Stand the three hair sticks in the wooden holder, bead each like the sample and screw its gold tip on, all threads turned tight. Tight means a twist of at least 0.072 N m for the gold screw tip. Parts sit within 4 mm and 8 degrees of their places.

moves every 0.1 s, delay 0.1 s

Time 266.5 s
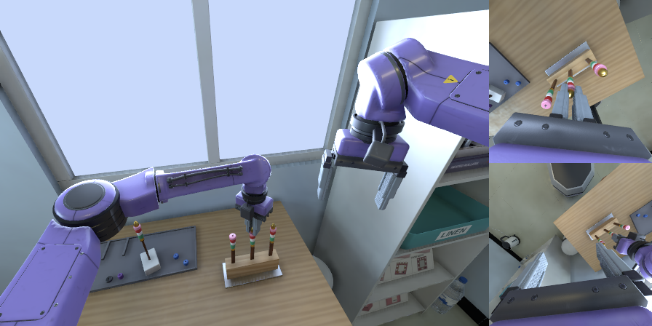C531 R552564323500600500403500524094e597529255 L508622354500600500571500430013e433566316

L500500500500530500500
hold
hold
hold
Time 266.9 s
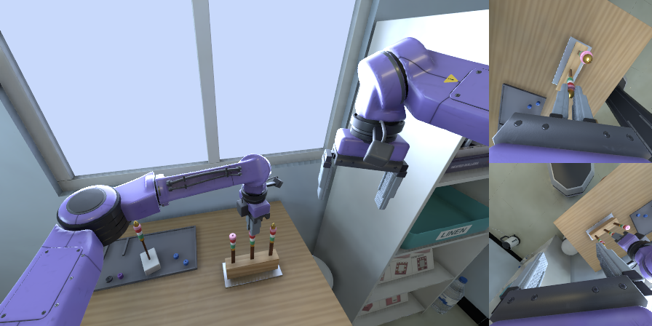C531 R552564323500600500403500524094e597529255 L508622355500600500543500409013e433568316

hold
L500500500500523500500e499509501
L500500500500542500500
L500500500500542500500
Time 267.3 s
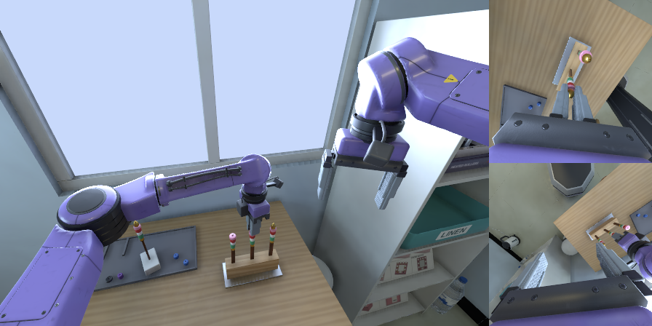C531 R552564323500600500403500524094e597529255 L508622355500600500533500406013e433570316

hold
L500500500500511499500
hold
hold
